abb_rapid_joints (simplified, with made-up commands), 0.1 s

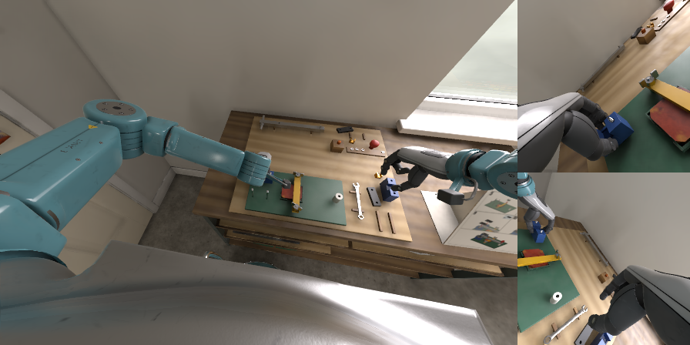R joints 16 65 -10 134 56 -73 25, 411 -290 199, 0 0 -100, 94 35 0, 19, tips 15 23 124, 15 71 126, 7 43 74. L joints 78 21 -108 108 28 -80 102, 451 51 60, 0 2 -100, -100 -1 0, 20, tips 16 -28 124, 25 -63 125, 6 -63 125. Torso joints 327. Base. Camera 130 12 588, 53 9 -85, 17 -99 0
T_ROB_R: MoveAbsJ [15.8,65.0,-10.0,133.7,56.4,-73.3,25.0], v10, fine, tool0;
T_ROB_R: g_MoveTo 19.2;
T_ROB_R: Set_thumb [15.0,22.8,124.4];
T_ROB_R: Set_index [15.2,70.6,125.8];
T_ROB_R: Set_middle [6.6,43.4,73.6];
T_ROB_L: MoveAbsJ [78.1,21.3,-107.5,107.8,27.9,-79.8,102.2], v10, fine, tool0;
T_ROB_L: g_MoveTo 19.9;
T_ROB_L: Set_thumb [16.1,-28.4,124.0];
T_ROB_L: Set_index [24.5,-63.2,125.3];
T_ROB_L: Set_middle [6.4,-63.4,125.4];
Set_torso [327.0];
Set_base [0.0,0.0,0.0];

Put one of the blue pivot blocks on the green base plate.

T_ROB_R: MoveAbsJ [15.8,65.1,-9.9,133.8,56.5,-73.3,25.0], v10, fine, tool0;
T_ROB_R: g_MoveTo 19.3;
T_ROB_R: Set_thumb [15.2,22.6,124.4];
T_ROB_R: Set_index [15.2,71.1,125.8];
T_ROB_R: Set_middle [6.6,43.5,73.8];
T_ROB_L: MoveAbsJ [77.4,21.2,-107.7,107.0,27.2,-79.2,102.3], v50, fine, tool0;
T_ROB_L: g_MoveTo 5.5;
T_ROB_L: Set_thumb [19.5,-56.0,113.2];
T_ROB_L: Set_index [21.9,-48.3,120.2];
T_ROB_L: Set_middle [5.5,-49.6,119.7];
Set_base [-0.1,0.0,0.0];
